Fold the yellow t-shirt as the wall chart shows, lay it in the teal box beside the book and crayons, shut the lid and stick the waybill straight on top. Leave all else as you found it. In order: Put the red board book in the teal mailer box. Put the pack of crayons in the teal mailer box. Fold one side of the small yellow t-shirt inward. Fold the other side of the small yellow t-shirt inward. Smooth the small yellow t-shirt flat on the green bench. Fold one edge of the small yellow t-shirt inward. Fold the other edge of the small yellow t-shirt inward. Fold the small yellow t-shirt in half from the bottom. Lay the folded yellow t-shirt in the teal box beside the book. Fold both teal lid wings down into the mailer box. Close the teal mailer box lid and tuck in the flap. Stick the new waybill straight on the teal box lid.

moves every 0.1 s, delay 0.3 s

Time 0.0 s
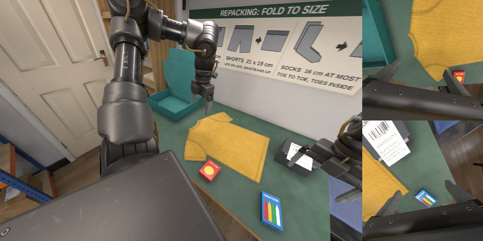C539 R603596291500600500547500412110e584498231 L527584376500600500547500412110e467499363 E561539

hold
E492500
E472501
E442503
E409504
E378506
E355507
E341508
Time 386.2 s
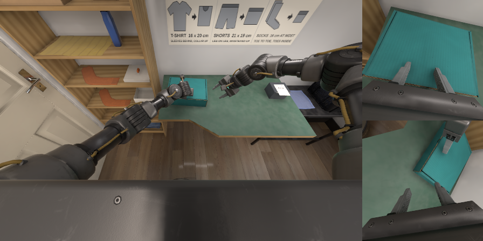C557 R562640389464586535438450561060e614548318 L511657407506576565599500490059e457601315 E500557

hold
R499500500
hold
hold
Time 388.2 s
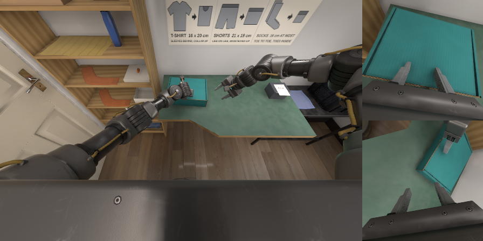C557 R564639387464586535438450561060e618547315 L511659407506576564600500491059e457602315 E500557

L497504487499499501500
L498504487499499501500
L497504487499498501500e491507497
L498504487
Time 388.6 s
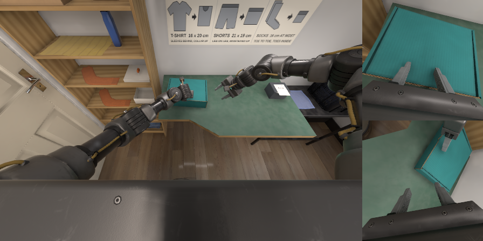C557 R564639387464586535438450561060e618547316 L511659404505576565600500492059e455604314 E500557

L498503488499499501500
L498503489499499501500
L497503490
L498504490499499501500
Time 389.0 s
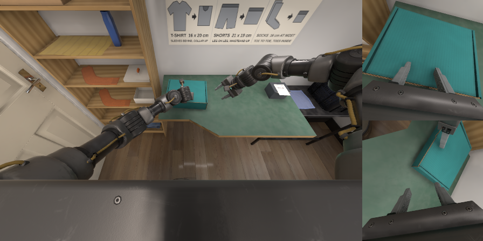C557 R564639387464586535438450561060e618547316 L510658399504576565600500494059e452607312 E500557

L498504492
L499503495
L499504497
hold
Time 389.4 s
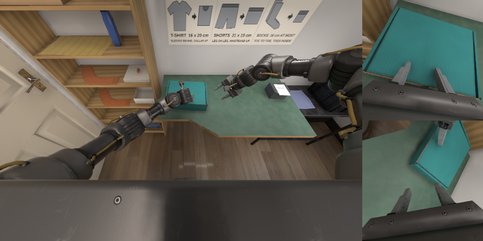C557 R564639387464586535438450561060e618547315 L510658396503576565600500496059e449609311 E500557

hold
L499498498
R499500499500500500497 L499493497
R496500497503501502500 L499488497
R492501495506502505500 L499484497500500500496
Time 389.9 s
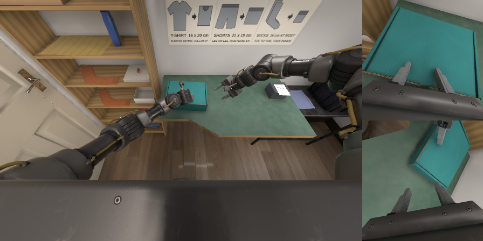C557 R564639387464586535438450561060e618547315 L510658395502576565600500496059e449610311 E500557

R490502493508503506497 L496482494
R490503492508503507494 L493481491500500500493
R489502492508503507500 L486479488
R489503492508503507500 L479478485500500500495
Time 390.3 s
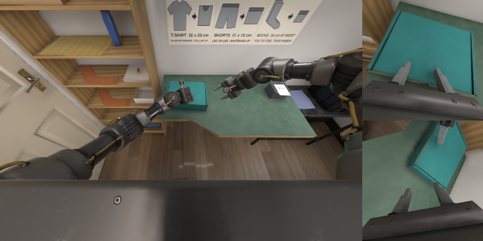C557 R563639385462583540441445559054e620548314 L509654394502577564600501496057e448610310 E500557

R489502493508503507500 L472476482
R489502493508503507495 L469477480500500500497
R489502493508503507500 L466477479
R489503492508503507497 L465478479500500500496
